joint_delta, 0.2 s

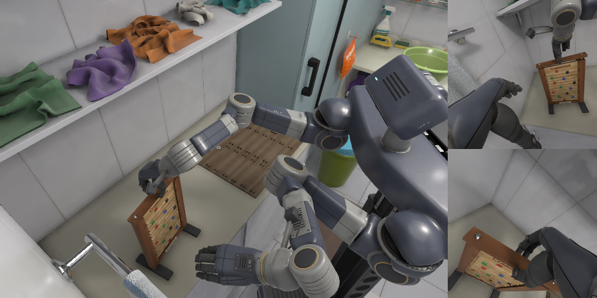R joints 10 101 -84 59 57 -95 80, 653 -99 1132, 3 0 -100, 81 -58 3, 23, tips 15 27 124, 24 64 126, 6 65 125, -10 43 56, -22 42 51. L joints -43 99 63 115 -53 -116 -61, 464 167 1199, 15 -36 -92, -95 19 -23, 96, tips 15 12 123, 21 -106 124, 4 -106 125, -13 -107 122, -28 -104 102. Torso joints 607. Base. Camera 505 461 1852, -8 -71 -70, -99 11 0

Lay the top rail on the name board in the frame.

R503491498506495504506485t501518495i498489497m500492497r500500500l501499500
